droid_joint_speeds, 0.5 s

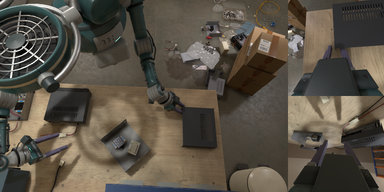R joints -2 66 7 60 -74 104 -117, 221 -387 116, 1 71 -71, -100 2 0, 56. L joints 30 -12 -27 57 -33 -80 78, 450 134 20, 44 44 -79, 71 -70 0, 28. Torso joints 647. Camera 582 -228 935, -31 27 -91, 67 74 -1

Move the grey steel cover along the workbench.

[0.00, 0.00, 0.00, 0.00, 0.00, 0.00, 0.00, 0.30, 0.00, 0.00, 0.00, 0.00, 0.00, 0.01, 0.00, 1.00, 0.000]
